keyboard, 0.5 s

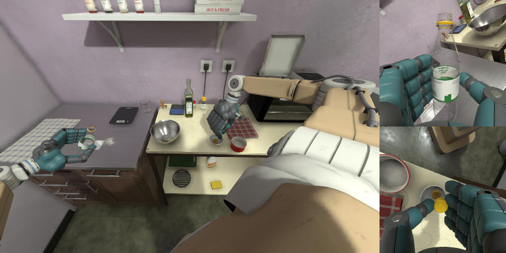R 165 522 536, -21 96 -17, -91 -26 -32, 19, tips 0 -30 180, 43 15 183, 14 15 183, -14 15 183, -43 15 183. L -515 499 434, 41 26 87, 70 53 -49, 51, tips 0 45 179, 43 -32 183, 14 -32 183, -14 -32 183, -43 -32 183. Camera 641, 0 68 74, 100 0 0

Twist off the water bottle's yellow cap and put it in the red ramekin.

R> d101 f11 s8 k6 e16 l14 x15 L> x15
